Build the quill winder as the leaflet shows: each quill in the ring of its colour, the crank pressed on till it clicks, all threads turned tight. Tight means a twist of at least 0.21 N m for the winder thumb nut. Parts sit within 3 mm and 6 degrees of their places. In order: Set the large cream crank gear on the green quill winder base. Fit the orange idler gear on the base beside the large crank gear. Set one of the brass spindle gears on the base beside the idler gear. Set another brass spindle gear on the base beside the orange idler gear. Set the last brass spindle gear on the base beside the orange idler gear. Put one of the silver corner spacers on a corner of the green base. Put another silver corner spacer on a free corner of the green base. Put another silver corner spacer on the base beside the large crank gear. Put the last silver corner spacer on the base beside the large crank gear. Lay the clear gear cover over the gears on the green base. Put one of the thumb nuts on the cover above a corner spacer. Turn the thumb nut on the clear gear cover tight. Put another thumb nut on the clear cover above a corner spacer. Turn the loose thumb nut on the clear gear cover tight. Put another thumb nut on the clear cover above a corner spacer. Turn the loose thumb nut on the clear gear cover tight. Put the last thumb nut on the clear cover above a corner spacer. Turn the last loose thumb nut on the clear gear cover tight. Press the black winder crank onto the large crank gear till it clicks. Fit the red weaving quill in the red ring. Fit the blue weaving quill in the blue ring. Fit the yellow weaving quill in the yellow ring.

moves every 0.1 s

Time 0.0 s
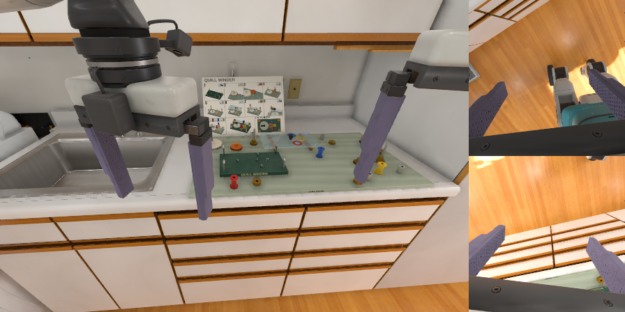C533 R562544299500600500405500531128e602489237 L474554302500600500595500468128e400499293 E518532

hold
B503500500
B512500500
B523500500
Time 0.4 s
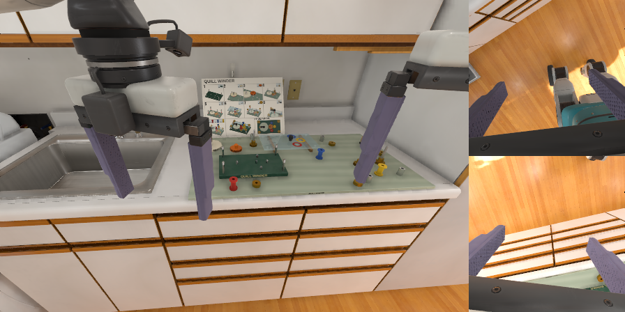C532 R562543299500600501405500531128e602489236 L474554302500600500595500468128e400499292 E518532

B535500500
B545500500
B553500500
B558500500
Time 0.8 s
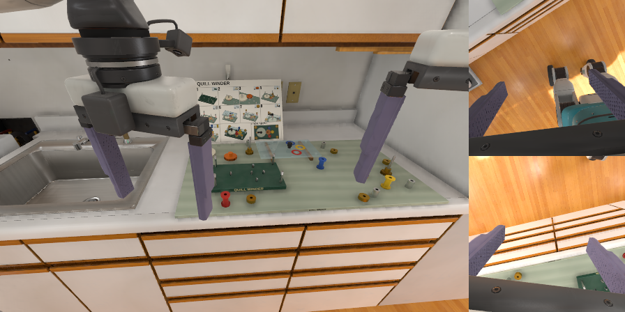C533 R562544299500600500405500531128e602489234 L474554302500600500595500468128e399499290 E518532

B562500500
B564500500
B564500500
B562500500
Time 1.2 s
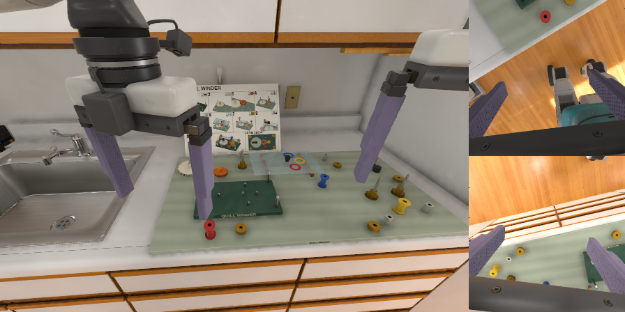C533 R562544299500600500405500531128e601489233 L474554302500600500595500468128e399499289 E518532

B558500500
B551500500
B543500500
B533500500
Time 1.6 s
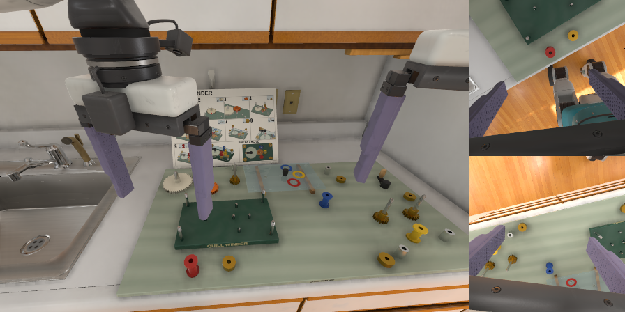C533 R562544299500600500405500531128e602489234 L474554302500600500595500468128e400499291 E518532

B523500500
B511500500
B503500503
B499500511
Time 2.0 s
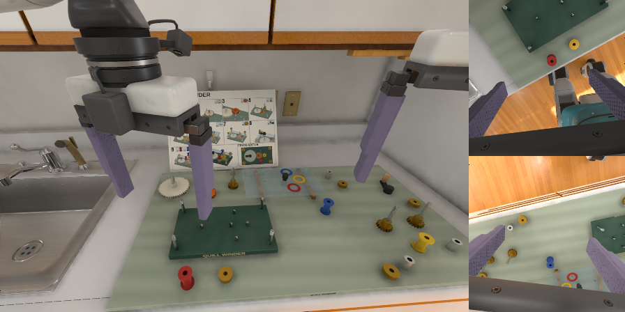C533 R562544299500600500405500531128e602489236 L474554302500600500595500468128e401499293 E518532

B499500521
B500500531
R499500501 B501500541
L499500500 B501500550
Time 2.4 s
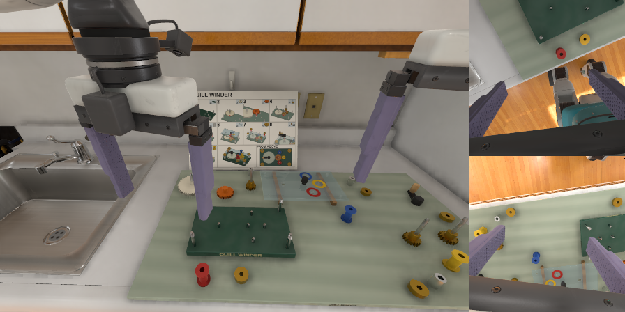C533 R562544299500600500405500531128e603489234 L474554302500600500595500468128e402499295 E518532

B500500558
B500500565
R499500500 B500500570
B500500574
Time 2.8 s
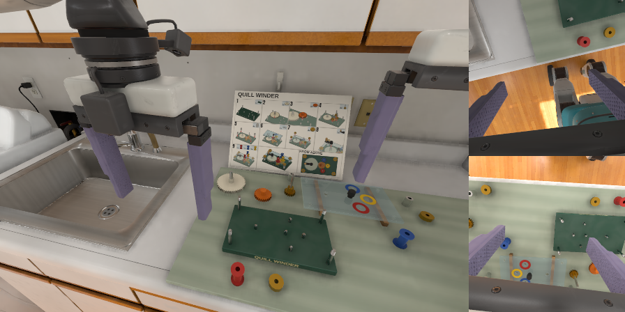C533 R561544299500600500405500531128e603489234 L474554302500600500595500468128e403499295 E518532

L499500500 B500500577
R500500500 B500500578
B500500578
B500500576
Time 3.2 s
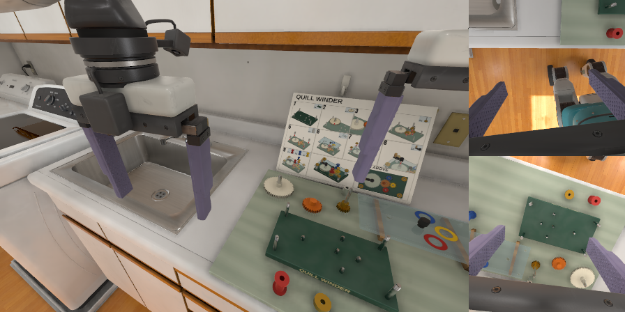C533 R562544299500600500405500531128e603489234 L474554302500600500595500468128e403500295 E518532

B500500573
B500500569
B500500563
B500500556
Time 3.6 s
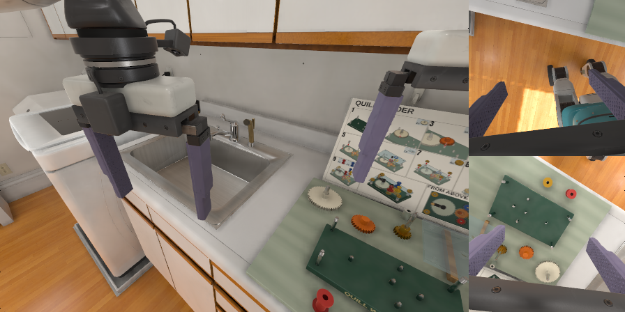C533 R562544299500600500405500531128e603489235 L474554302500600500595500468128e402500295 E518532

L501500500 B500500548
B500500539
R501500500 B500500529
L501500500 B500500519
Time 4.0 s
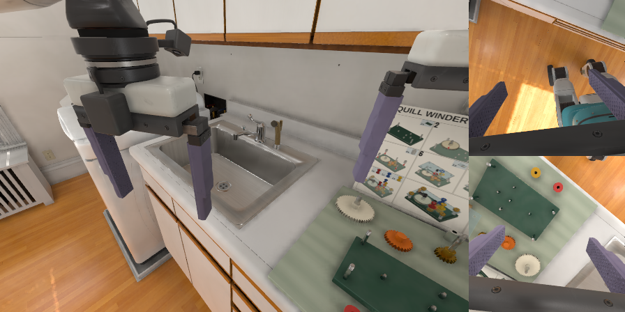C533 R562544299500600500405500531128e602489236 L474554302500600500595500468128e401500293 E518532

R501500499 B500500509
R501500499 L501500500 B494500506
B482500515
B468499528
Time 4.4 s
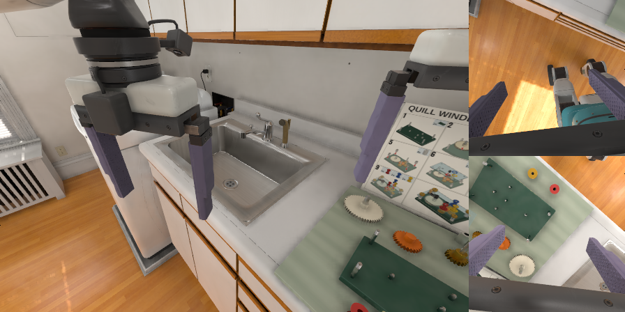C533 R562544299500600500405500531128e603489236 L474554302500600499595500468128e401499295 E518532

R497498497 B456498540
L498499497 B447498548
B442497552
B442497552
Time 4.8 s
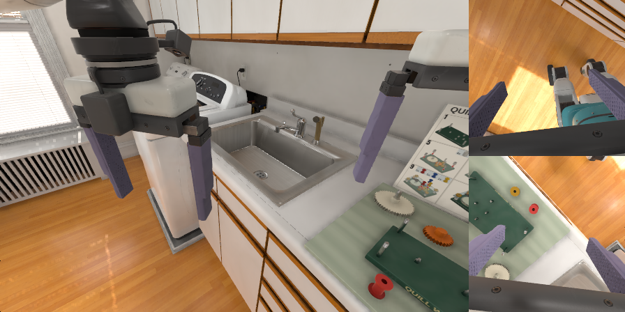C533 R562544299500600500405500531128e602489237 L474554302500600500595500468128e400499293 E518532

B446497549
L501500501 B454498542
B465499532
B479500520
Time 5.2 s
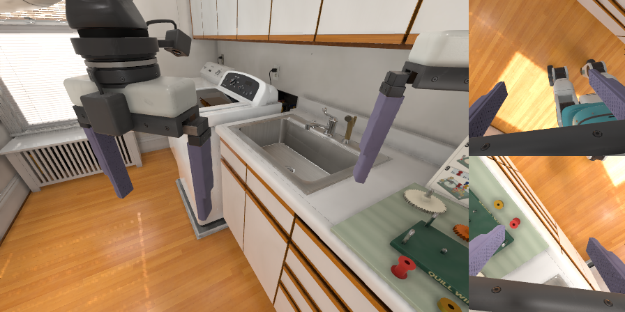C532 R562544299500600500405500531128e603489238 L474554302500600500595500468128e402500295 E518532

B492500508
R502501502 L502501502
hold
hold
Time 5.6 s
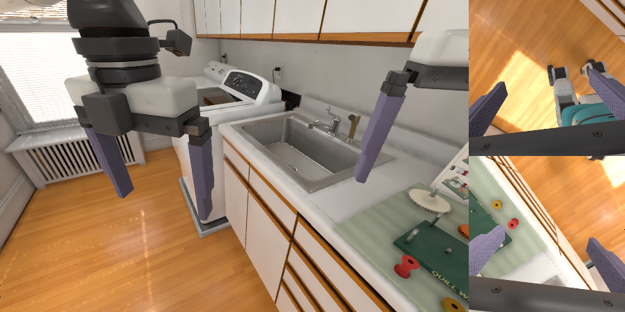C533 R562544299500600500405500531128e602489236 L474554302500600500595500468128e400499293 E518532

hold
hold
hold
hold
E492500
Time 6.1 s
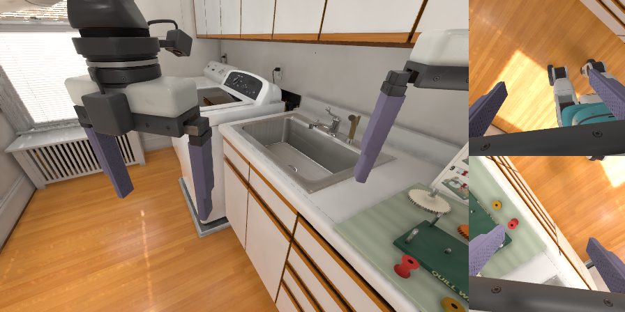C533 R562544299500600500405500531128e602489237 L474554302500600500595500468128e400499293 E518532

E470501
E440502
E407504
E380505
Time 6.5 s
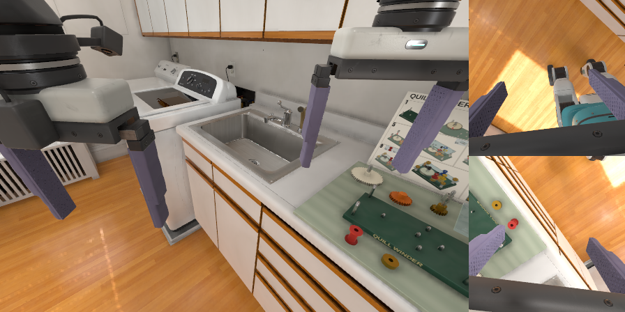C533 R540543313500600500400500504128e596489265 L455554292500600500600500496128e387499263 E502533

E361506
E354506
E358506
E373505
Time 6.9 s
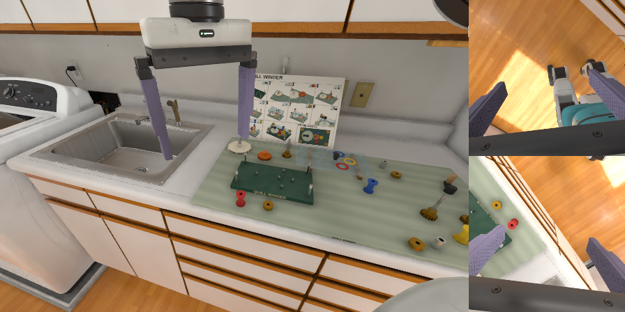C535 R483543321500600500417500445128e557488314 L426553254500600500584500555128e388499190 E466534

E398504
E432502
hold
hold
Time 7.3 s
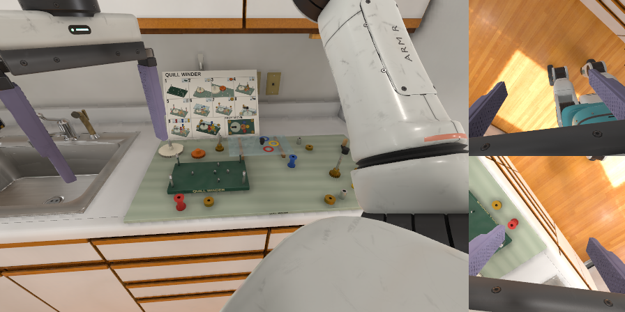C535 R457543312500600500436500423128e530488327 L422553232500600500565500576128e403498160 E450535

hold
hold
hold
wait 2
R500500500500523500460
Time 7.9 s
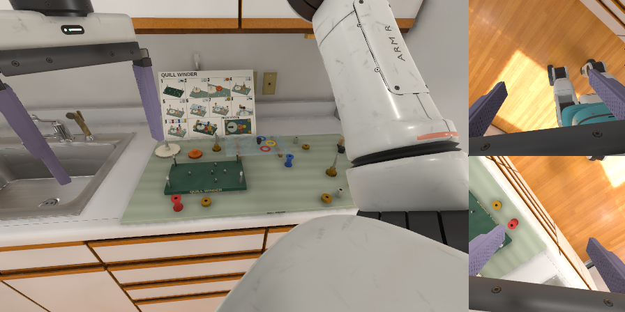C535 R456543311500600500433500425128e529488327 L422553230500600500563500577128e404498158 E449535

R500500500500546500460e503489490
R500500500500553500460
R500500500500554500500e503487486
R500500500500554500500e502490489
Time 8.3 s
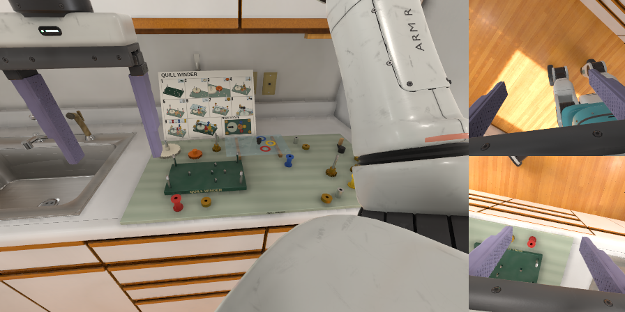C535 R456543311500600500400500497095e530483322 L422553230500600500563500577128e404498158 E449535

R500499500500554500460e501496495
R500500500500554500460e500500500
R500501502500550500460e500503504
R498504509499534501460
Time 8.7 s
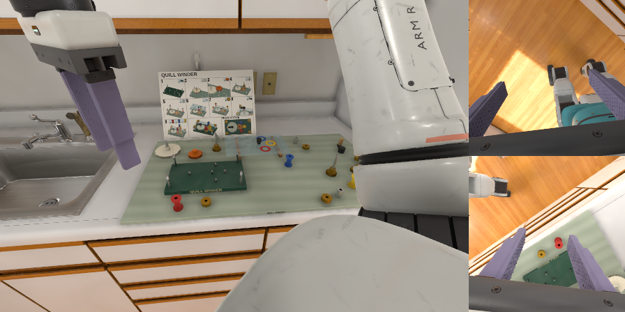C535 R456543312500600500425500567055e530482322 L422553231500600500563500577128e404498159 E449535

R497508517498519503474
R495513526496514504500
R494516534496514505500e507520522
R493518538496515506500e508524524
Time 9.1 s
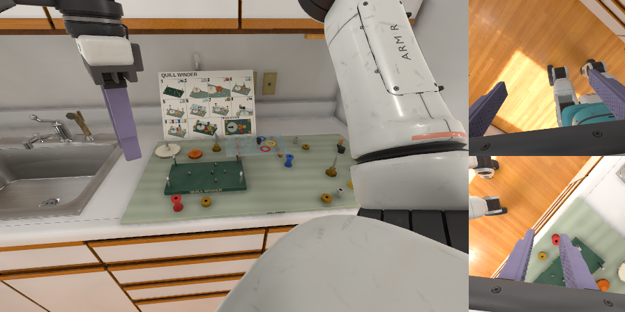C535 R454549325493600495443500582039e533488328 L422553230500600500563500577128e404498158 E449535

R493520538496516506500
R492520537497516506500
R491520537498516506500e507522517
R492521539498516506500
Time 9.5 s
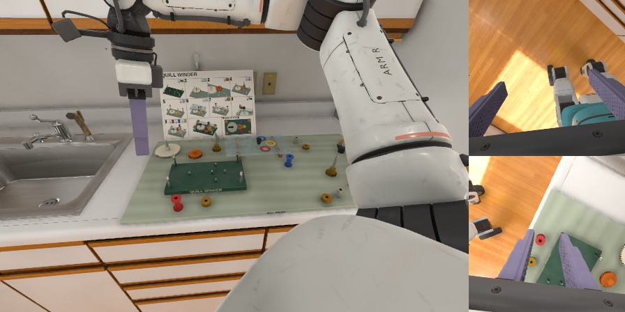C535 R450558341483598493465501594039e536497336 L422553231500600500563500577128e404498159 E449535

R492521540498516507500
R491521539499516507500
R491522539499516507500e504521512
R491523541500516507500e504521511
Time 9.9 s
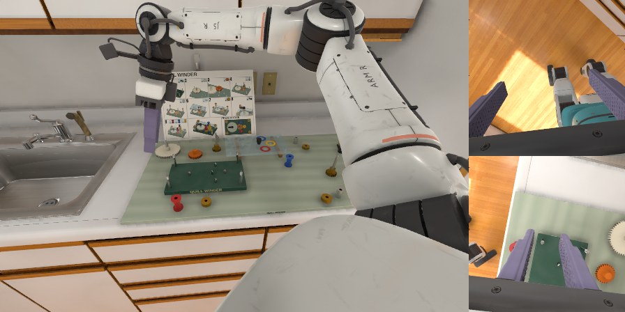C535 R447568359471596496489501599039e538506341 L422553231500600500563500577128e404498159 E449535

R491523542500516507500e502517508
R490521541500516507500
R489521542501517507500
R489520544502517507500
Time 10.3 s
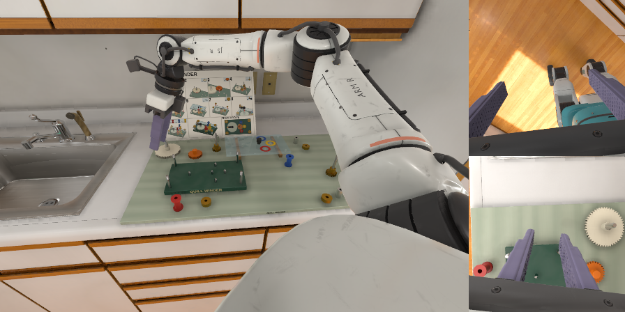C535 R443576375463593503511501599039e537513344 L422553230500600500563500577128e404498158 E449535

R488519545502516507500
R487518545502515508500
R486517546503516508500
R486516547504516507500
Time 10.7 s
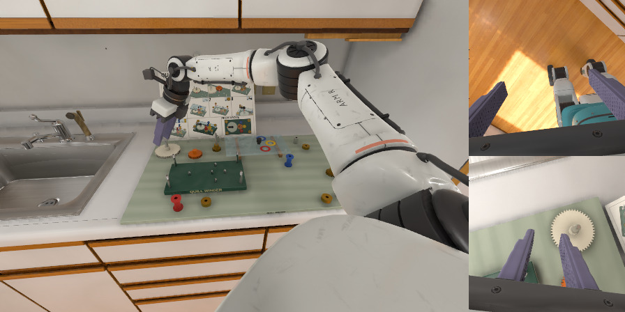C535 R437585398455587518537501593039e532519346 L422553230500600500563500577128e404498158 E449535

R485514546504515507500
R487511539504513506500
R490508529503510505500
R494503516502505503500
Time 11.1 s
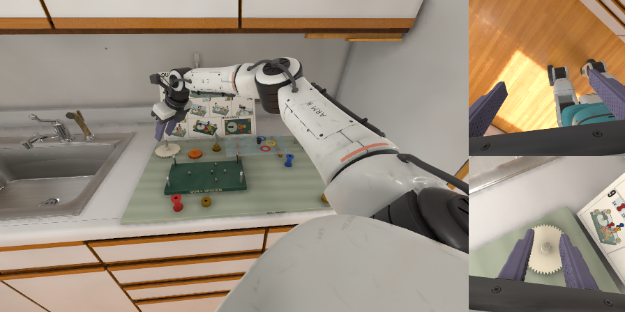C535 R433590413452583529553501585039e523526346 L422553230500600500563500577128e404498158 E449535

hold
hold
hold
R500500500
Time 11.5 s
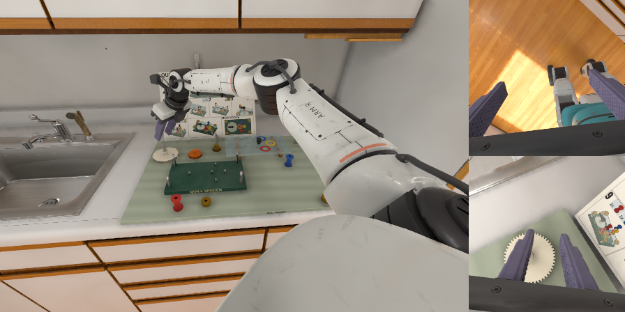C535 R432590414452582530553500585039e522527346 L422553230500600500563500577128e404498158 E449535

R500501498
R502504486
R503509475
R502521481
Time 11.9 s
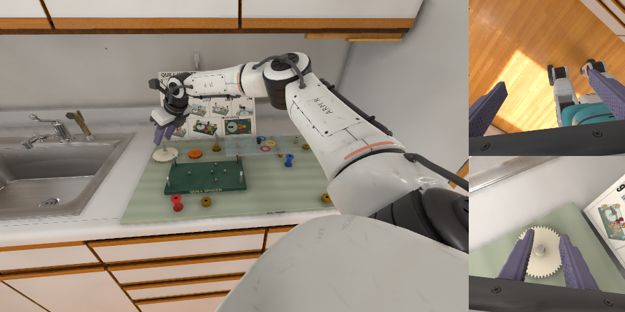C535 R433593407452582530553500585039e527524347 L422553231500600500563500577128e404498159 E449535

R501532493
R500529499
R500517500
R500506500
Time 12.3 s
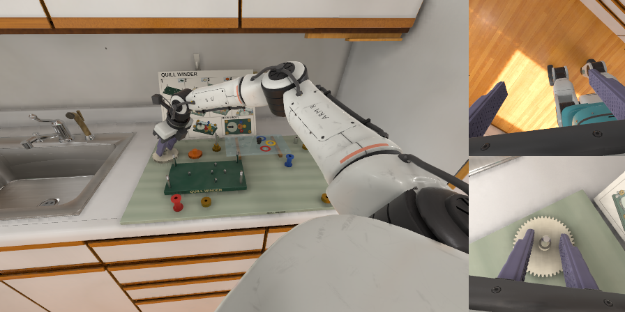C535 R433603406452582530553500585039e527528347 L422553230500600500563500577128e404498158 E449535

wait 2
R500500500500500500460
hold
R500500499
hold
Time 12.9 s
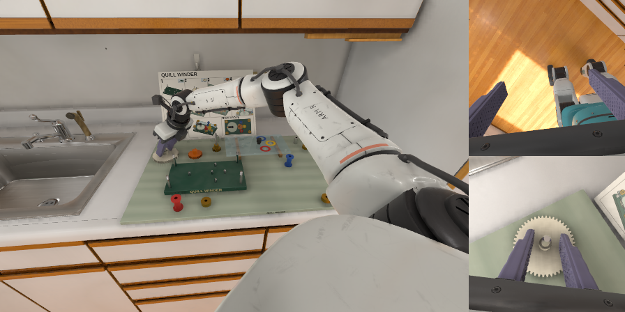C535 R433603406452582530553500585030e527528347 L422553230500600500563500577128e404498158 E449535

hold
hold
R500498500
R502488499e508500501
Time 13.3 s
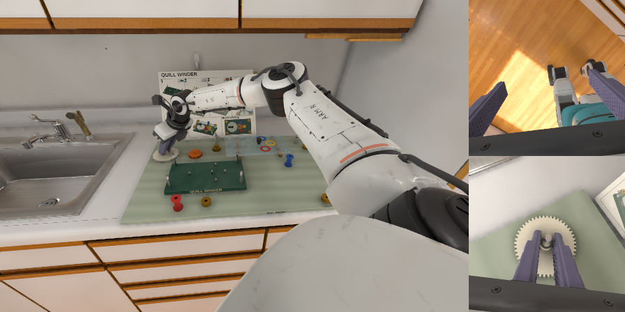C535 R433603406452582530553500585018e527528347 L422553230500600500563500577128e404498158 E449535

R505474496500501501500e515494502
R510461491501502501500e523483500
R515454485501503502500
R521456479501505501500e535483498
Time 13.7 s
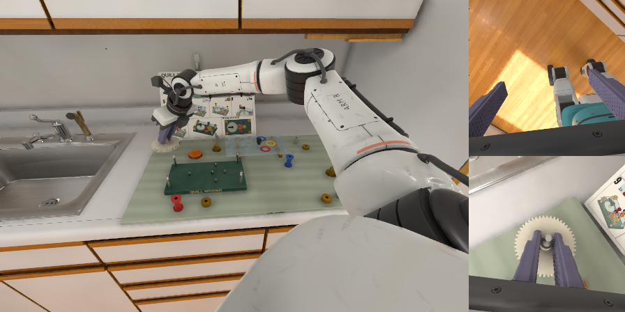C535 R439586401451581533556500583018e537522347 L422553231500600500563500577128e404498159 E449535

R525461475500506500500
R531471471499507499500
R536483466497508497500
R536498462497509497500e532505497
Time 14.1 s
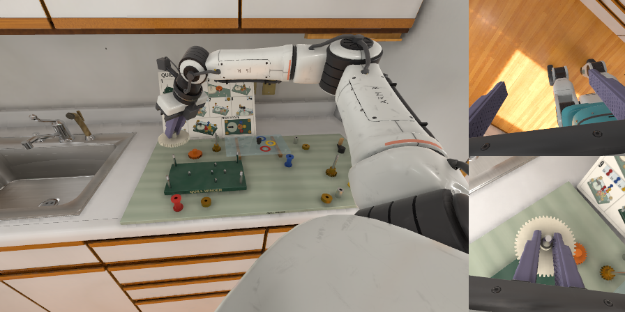C535 R452575388457582537565500576018e553517345 L422553230500600500563500577128e404498159 E449535

R533512462498509498500
R526526465499507499500
R519535469500505500500
R511536480500503500500e508518502
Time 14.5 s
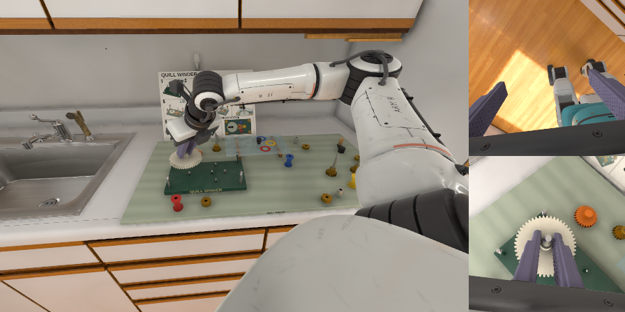C535 R462586373461582542573500569018e563523345 L422553231500600500563500577128e404498159 E449535

R505530491
R502519498499501500500
R500508499
hold
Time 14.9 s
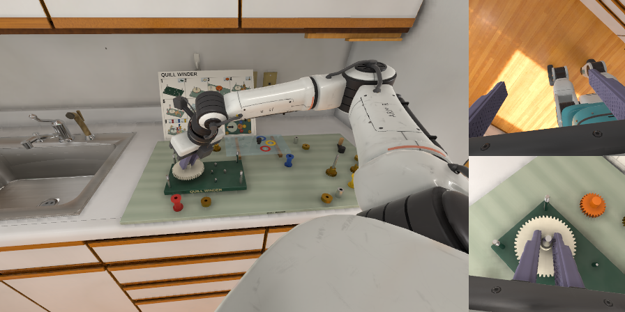C535 R463593372461582541574500568018e564527345 L422553230500600500563500577128e404498158 E449535

hold
hold
R500502501
R500505502
R500508501
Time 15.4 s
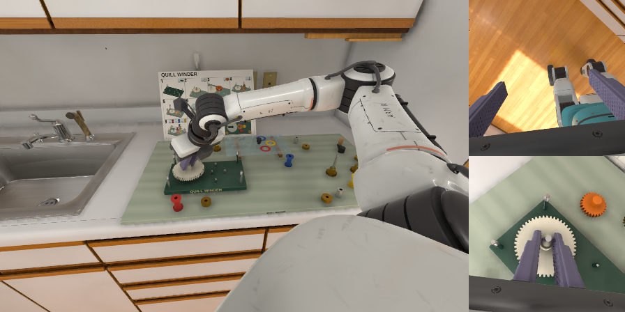C535 R463595373461582541573500568018e563527346 L422553230500600500563500577128e404498158 E449535

R500509500
R500510499
R500510499
R500506500
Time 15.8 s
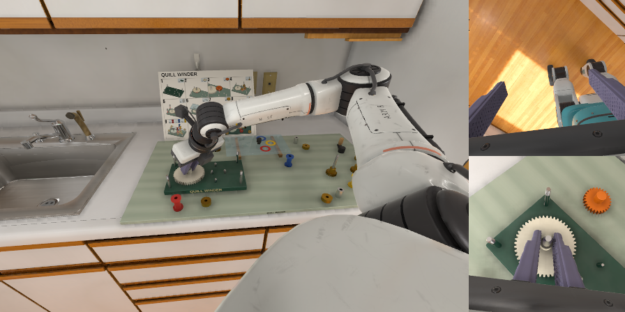C535 R463599372461582542573500568018e563529346 L422553230500600500563500577128e404498158 E449535

R501502500
hold
hold
R500501500500500500520
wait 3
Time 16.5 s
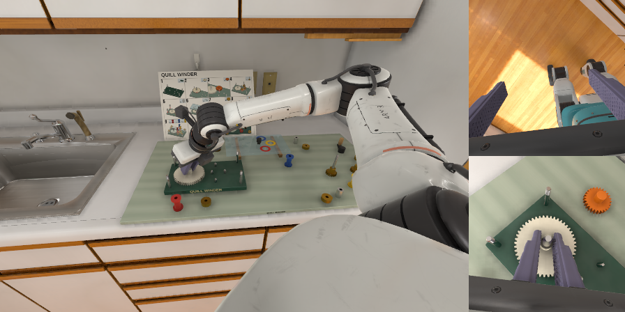C535 R463599372461582541573500568021e563529346 L422553231500600500563500577128e404498159 E449535

hold
hold
R500499501
R498492505
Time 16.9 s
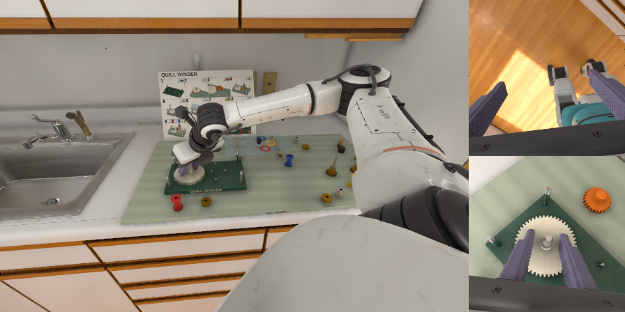C535 R463599373462583541573500568038e563529346 L422553230500600500563500577128e404498158 E449535

R496485511499500499500
R496485523498499498500
R497489536497500497500
R500494542496500497500e487494502
